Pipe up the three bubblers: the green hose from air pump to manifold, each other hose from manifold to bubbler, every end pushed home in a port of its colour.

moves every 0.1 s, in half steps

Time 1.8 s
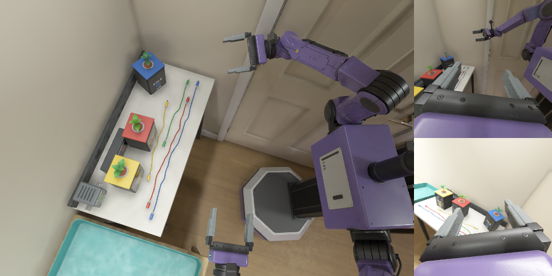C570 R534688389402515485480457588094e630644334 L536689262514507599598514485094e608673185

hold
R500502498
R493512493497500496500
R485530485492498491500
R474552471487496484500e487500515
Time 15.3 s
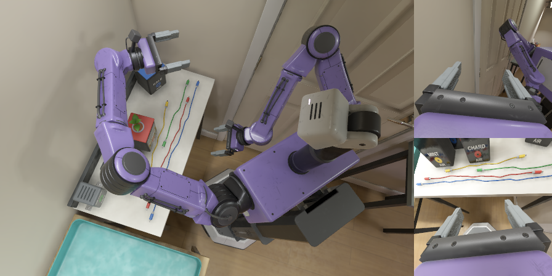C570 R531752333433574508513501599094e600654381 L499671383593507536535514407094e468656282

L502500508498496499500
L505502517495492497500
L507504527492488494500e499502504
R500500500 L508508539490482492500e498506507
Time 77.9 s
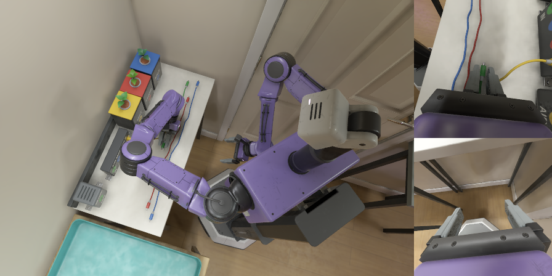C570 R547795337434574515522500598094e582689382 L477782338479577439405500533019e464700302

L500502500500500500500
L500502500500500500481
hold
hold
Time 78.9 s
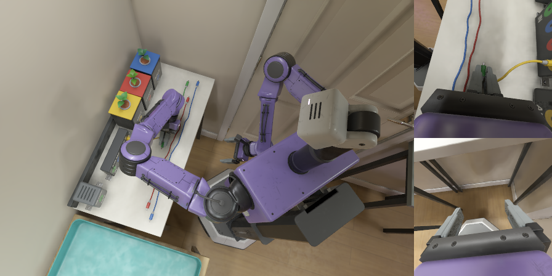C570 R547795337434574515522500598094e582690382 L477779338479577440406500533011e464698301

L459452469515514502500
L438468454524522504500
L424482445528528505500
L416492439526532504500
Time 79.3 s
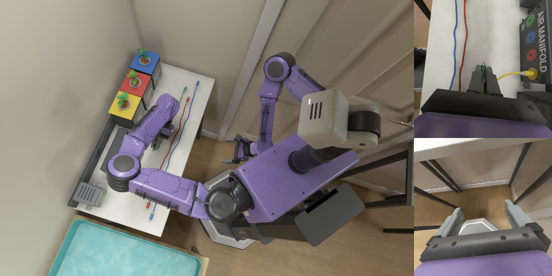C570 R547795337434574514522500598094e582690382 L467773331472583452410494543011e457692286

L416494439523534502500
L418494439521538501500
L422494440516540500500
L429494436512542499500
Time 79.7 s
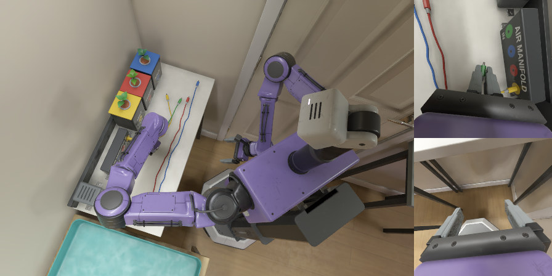C570 R547795337434574514522500598094e582690382 L452772321463588472422486561011e455691261

L440494435510544499500
L452494434504544501500
L467492436499544502500
L477492436493544506500
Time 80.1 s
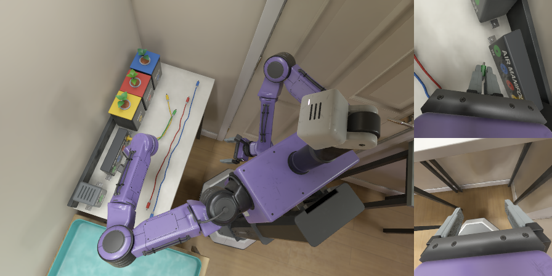C570 R547795336434574514522500598094e582690382 L443771309457589486441484579011e461696237

L483494434491544506500
L486494431491544506500
L486494431491544506500
L488494437492544508500e584522412
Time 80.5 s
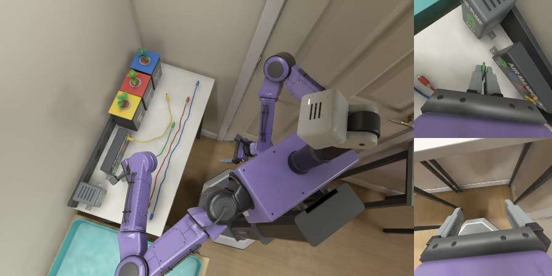C570 R547795337434574514522500598094e582690382 L440769297452587495465486593011e473704219

L489494441490542511500e583510422
L490494445491542513500e584500433
L488492447491542513500e587498438
L489494449491542515500
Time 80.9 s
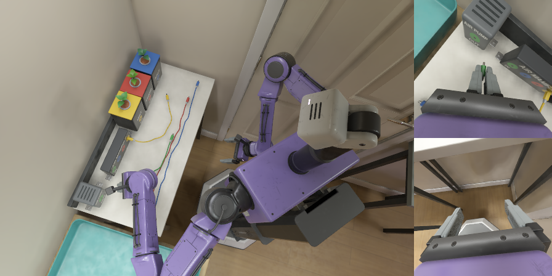C570 R547795337434574514522500598094e582690382 L438768287446584504491490599011e488705206

L489494449491542515500
L491494449489542515500
L489496451491540515500
L484504461493534512500
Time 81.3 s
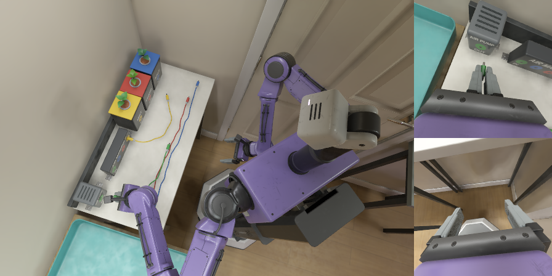C570 R547795336434574515522500598094e582690382 L436767278440579514518496598011e504703198

L478514471494526510500
L472526487495516505500
L469532500
L477524506
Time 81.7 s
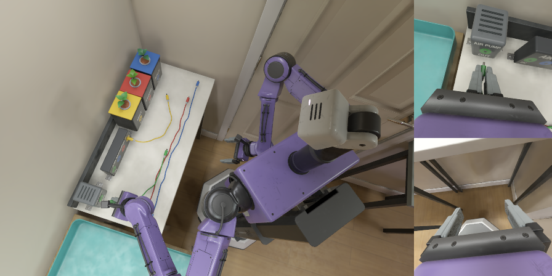C570 R547795336434574515522500598094e582690382 L432771275439577519530500595011e507702197

hold
hold
hold
hold
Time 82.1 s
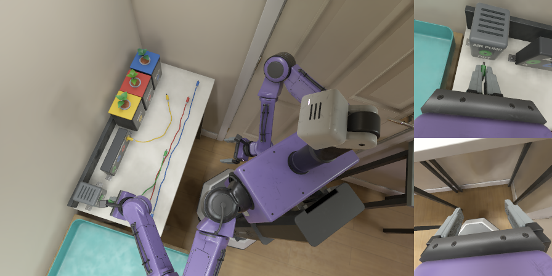C570 R547795336434574515522500598094e582690382 L430773275439577519530500596011e505703198

hold
L490500503
L481500507502502499500
L475500509
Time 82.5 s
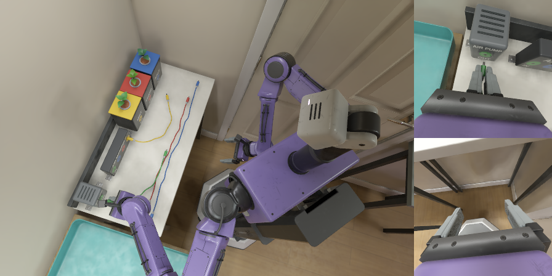C570 R547795336434574515522500598094e582690382 L429773276439577519530500595011e504703198

L475500509
L479500506501500502500
L481500505
L483500505
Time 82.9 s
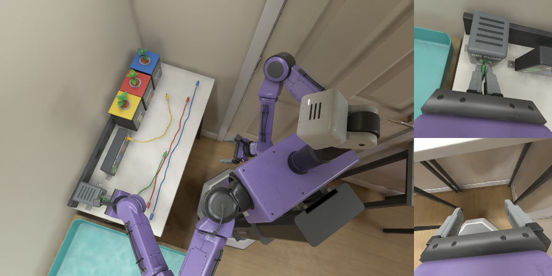C570 R547795336434574515522500598094e582690382 L425773277439577520530500595011e501704199

L483498506501500502500
L479498507501500504500
L475500508
L471502508502500506500
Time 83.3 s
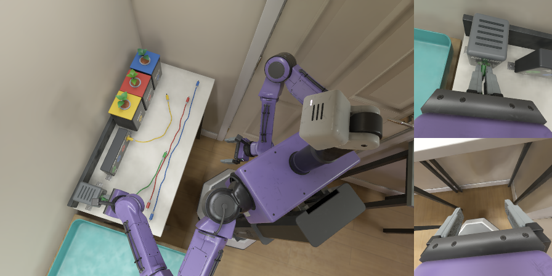C570 R548794336434574515522500598094e582690382 L424773277439577519530500595011e500704200

L469502508
L469502508
hold
hold
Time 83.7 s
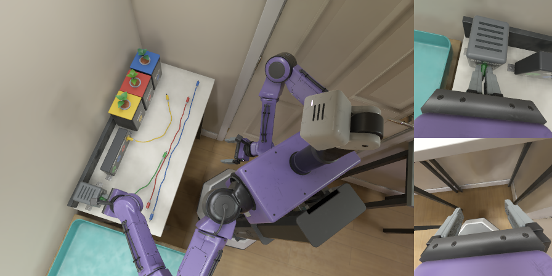C570 R548794336434574515522500598094e582690382 L423773278439577519530500595011e498704200

L485502504
L490500503
L496500501
L502500499502500506513
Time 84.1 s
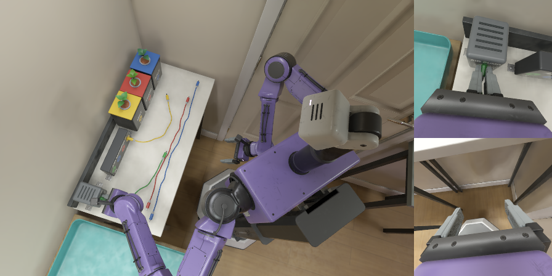C570 R547795336434574515522500598094e582690382 L423773278438576520530500595011e499705200

hold
hold
hold
L502496499
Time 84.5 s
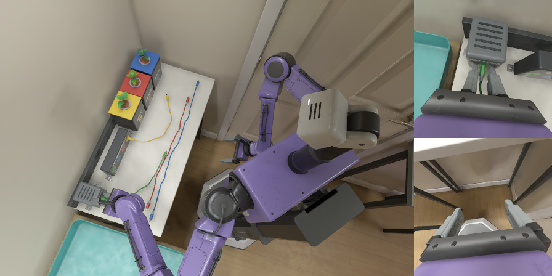C570 R547795337434574515522500598094e582690382 L423773278437575520530500595024e500705200

L505484497
L510470497
L519458495
L525454493
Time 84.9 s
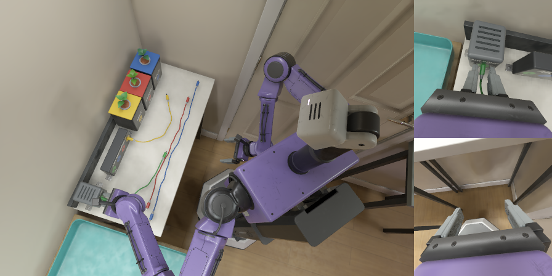C570 R547795337434574515522500598094e582690382 L424768277437575520530500595024e503704198

L527458491
L523468492
L514482496
hold
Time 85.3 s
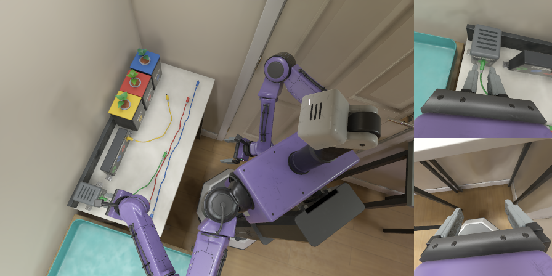C570 R547795336434574515522500598094e582690382 L428762276437575520530500595024e508701197

hold
L500500500
hold
L502500501500502500500
L505502513500510500500
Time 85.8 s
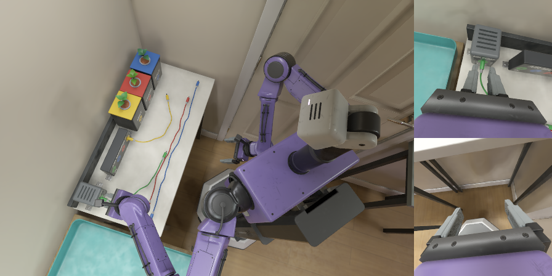C570 R547795336434574515522500598094e582690382 L429762276437575520530500595024e508701196

L508504529500518500500
L512506546500530500500
L518508559499538498500
L521510565499542498500
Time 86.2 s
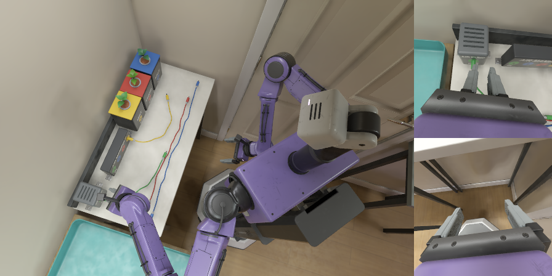C570 R547795336434574515522500598094e582690382 L431763283441575529545500589024e505701197

L522510569500544500500
L522510569500546500500
L522510569500546500500
L523510566499544498500
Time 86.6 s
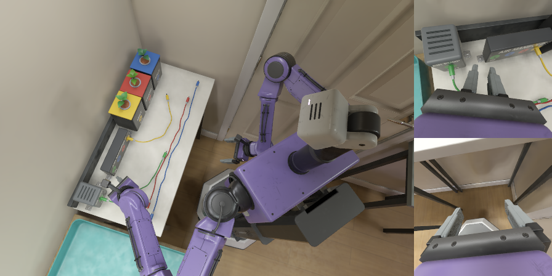C570 R547795336434574515522500598094e582690382 L434765295451575544567500574024e498699200

L525508566500544500500e452476521
L532508560500546500500e456476522
L539508556500546500500
L548508548500544500500
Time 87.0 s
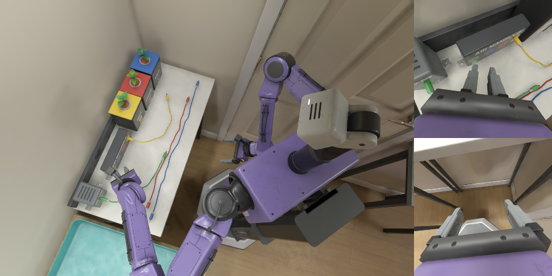C570 R547795337434574515522500598094e582690382 L440767306465576555585500553024e490695204

L554508542502544499500
L561508536499544498500
L564506533499546498500
L566508530499546498500
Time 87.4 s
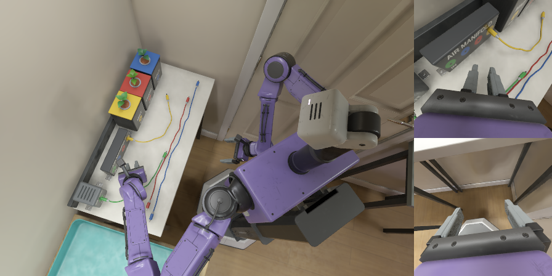C570 R547795336434574515522500598094e582690382 L450768313482576562596500528024e486692206

L568508530500546500500
L568508530500544500500
L567508528500544500500
L567508528500546500500
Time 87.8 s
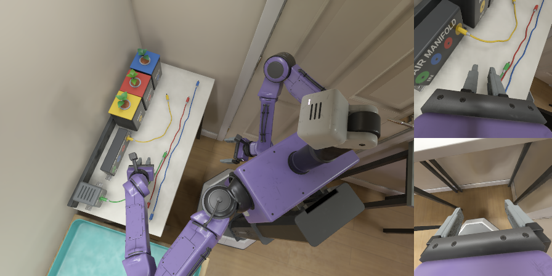C570 R547795336434574515522500598094e582690382 L462770318500576565600500501024e482692209

L567506528500546500500
L565506528500544500500
L562506525500542500500
L551506520500536500500
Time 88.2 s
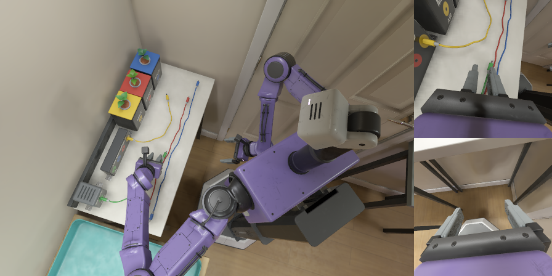C570 R547795336434574515522500598094e582690382 L473771323517576562597500474024e478694213

L539504515500526500500
L523502508500516500500
Le494496508
hold
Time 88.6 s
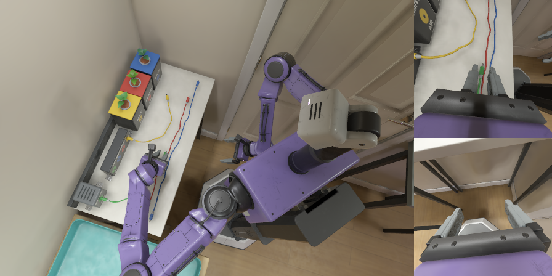C570 R547795337434574515522500598094e582689382 L478772325524576560593500462024e475694216

hold
hold
L501518504498506501497
L503536510498510501495
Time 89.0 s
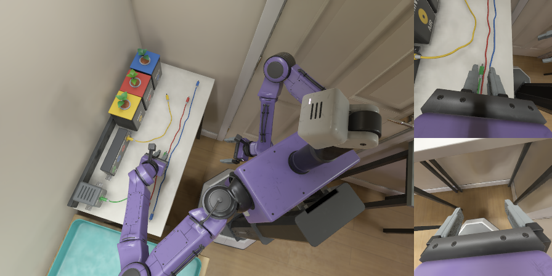C570 R547795336434574515522500598094e582689382 L478772325525576559592500461021e474694217

L503544512500514500500
L501540510500512500500
L500532506
L497524505
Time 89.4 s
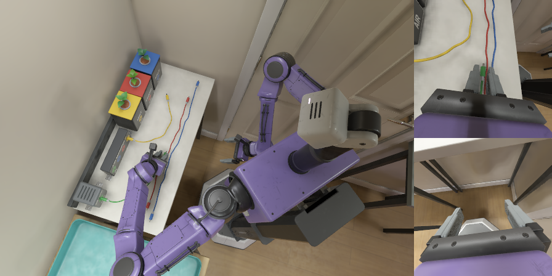C570 R547795337434574515522500598094e582689382 L479779327529577557589500455019e470696222

L491514506
L486506508
L486506508
L487510505
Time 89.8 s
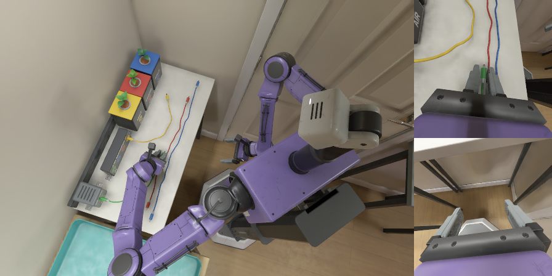C570 R547795336434574515522500598094e582689382 L477781328529577557589500454020e468696225

hold
L492510502500500500480
hold
hold
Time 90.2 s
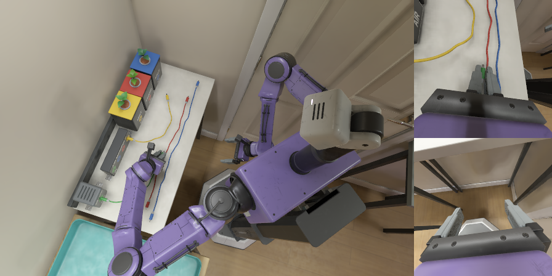C570 R548795336434574515522500598094e582689382 L477781328531576557589499454012e468697225

L492510502
hold
hold
L492510502499500502510
L492510502499500502504
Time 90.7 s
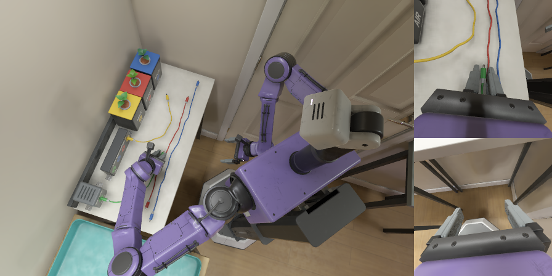C570 R548795336434574515522500598094e582690382 L476781328530576557589499454021e468697225

hold
hold
L494510500
L493510496
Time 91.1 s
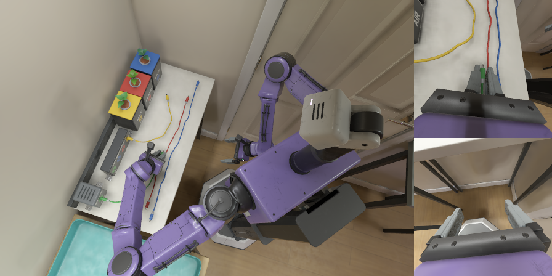C570 R548795336434574515522500598094e582689382 L476781328531576557589498454016e467697225

L492510494501498502484
hold
L490510494
hold
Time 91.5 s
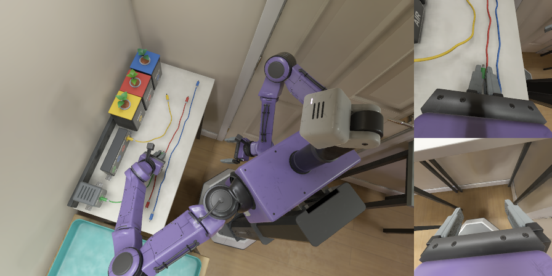C570 R548795337434574515522500598094e582689382 L476781328531576557589499454011e468697225

L491510496499500502500
hold
hold
hold
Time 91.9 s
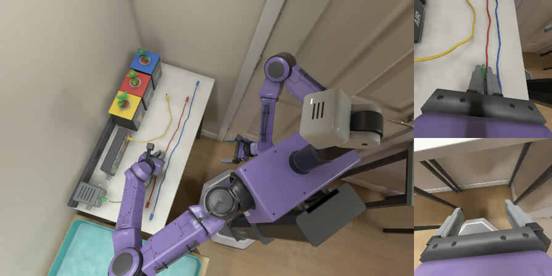C570 R548795337434574515522500598094e582689382 L476781328531576557589499454011e468697225

hold
L492498500
L488488503
L476486512
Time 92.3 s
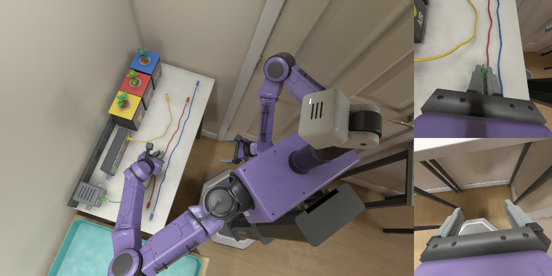C570 R547795336434574515522500598094e582690382 L475780328530577557589499454011e468697224

L470492518
L472502518
L480512511
hold
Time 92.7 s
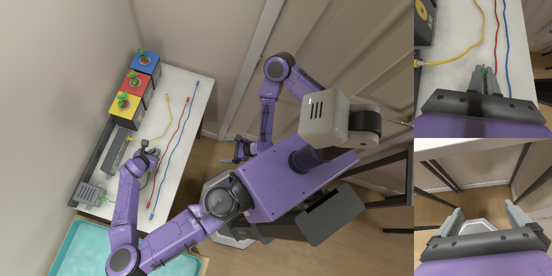C570 R547795337434574515522500598094e582689382 L470781330530577557589499454011e466697227

L496508501500500500510
L500502500500500500507
hold
hold
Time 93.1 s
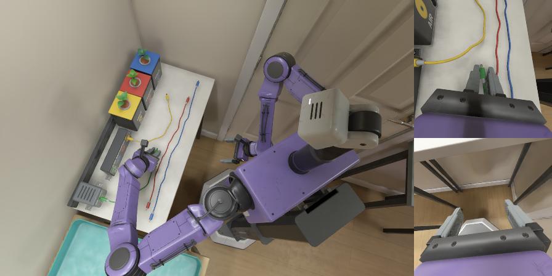C570 R547795336434574515522500598094e582689382 L470781331530577557589499454018e466697228

L500500500
L497504497
L496508493500500500481
L496508493
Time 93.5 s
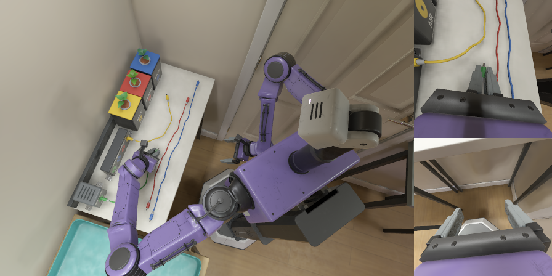C570 R547795336434574515522500598094e582689382 L470782330530576557589500454011e466697228

hold
hold
hold
L498508494498500501510
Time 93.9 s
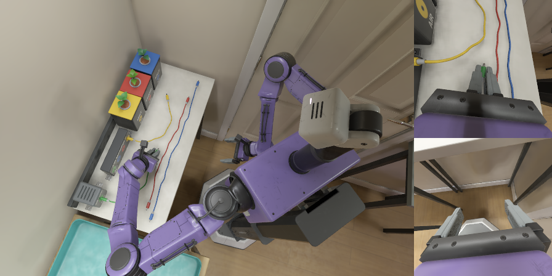C570 R547795337434574515522500598094e582689382 L470782330530576558589500454011e466697227

L498508494498500501505
hold
hold
hold
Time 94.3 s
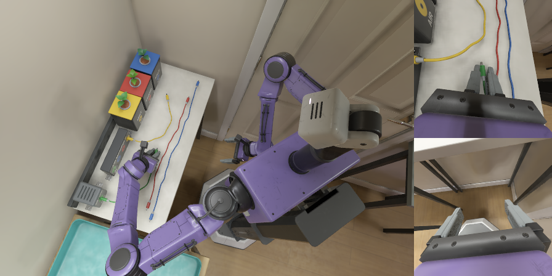C570 R547795337434574515522500598094e582689382 L470782330530576557589500454017e466697227

hold
L499504498498500501483
hold
hold
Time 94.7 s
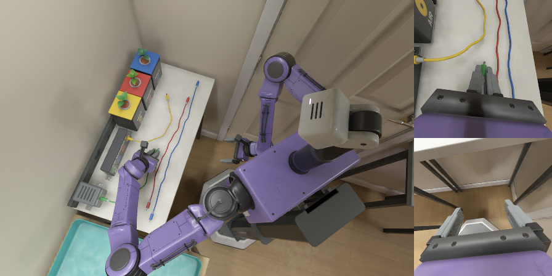C570 R547795336434574515522500598094e582689382 L470782330529577557589500454011e466697227

hold
L499478498
L498456499500498500500
L487444499500488500500
L479454499500478500500
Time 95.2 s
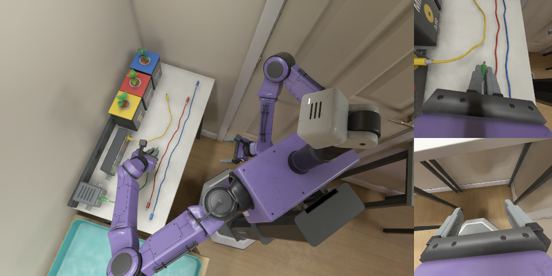C570 R547795336434574515522500598094e582689382 L469777329528577558590500456011e468697224

L468468498500466500500
L460482498500460500500
L456490497500456500500
Re500498500 L456494497500454500500e511488487
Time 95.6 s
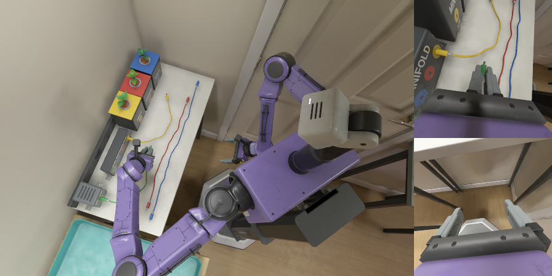C570 R547795336434574515522500598094e582689382 L462772329515577562597500477011e471696220

L455494495500452500500
L455494495500452500500
L453492494500454500500
L455494493500454500500
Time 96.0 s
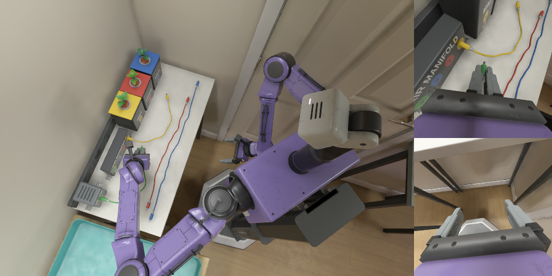C570 R547795337434574515522500598094e582689382 L454771328497577564600500506011e473694218

L456494491500454500500
L460494488500452500500
L465494484500452500500
L472492478500452500500
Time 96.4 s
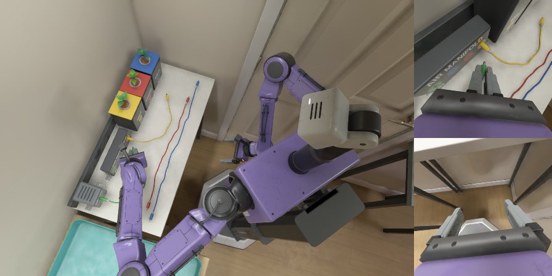C570 R547795336434574515522500598094e582689382 L447770326479577560594499534011e474695217

L480494472500452500500
L487494466500452500500
L492494463499454502500
L498494461498454501500
